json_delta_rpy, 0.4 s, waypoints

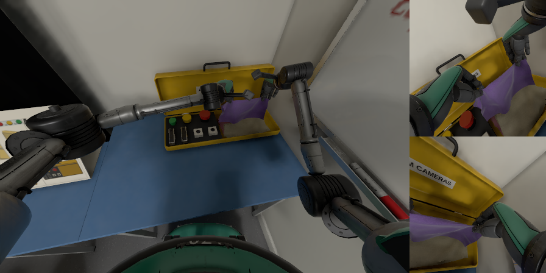R 639 -261 943, 15 -2 -99, 98 -13 15, 0, tips 15 42 126, 20 54 126, 3 51 126, -13 47 122, -28 49 110. L 609 -107 952, 34 -31 -89, -90 16 -41, 0, tips 15 -43 125, 23 -53 126, 4 -51 125, -13 -46 122, -28 -49 110. Base. Head 0 46. Camera 123 0 1314, 62 0 -79, 0 -100 0

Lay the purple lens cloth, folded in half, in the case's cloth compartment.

{"right": {"position": {"x": 92.9, "y": -20.6, "z": -20.1}, "rotation": {"roll": -0.6, "pitch": -3.9, "yaw": 0.7}, "thumb": {"thumb_x": 1.8, "thumb_y": 24.5, "thumb_z": -9.6}, "index": {"index_x": -0.4, "index_y": -14.0, "index_z": -5.5}, "middle": {"middle_x": 1.1, "middle_y": -7.7, "middle_z": -3.8}, "little": {"little_x": 0.1, "little_y": 0.6, "little_z": 0.0}}, "left": {"position": {"x": 89.9, "y": -20.4, "z": -18.9}, "rotation": {"roll": -0.3, "pitch": -1.8, "yaw": -1.9}, "thumb": {"thumb_x": 1.8, "thumb_y": -20.6, "thumb_z": -8.4}, "index": {"index_x": -2.7, "index_y": 13.0, "index_z": -5.2}, "middle": {"middle_x": 0.6, "middle_y": 5.0, "middle_z": -2.3}, "ring": {"ring_x": 0.0, "ring_y": 0.1, "ring_z": 0.0}, "little": {"little_x": -0.1, "little_y": 0.1, "little_z": 0.0}}, "base": {"forward": 0.0, "left": -0.1, "turn_left": 0.0}}
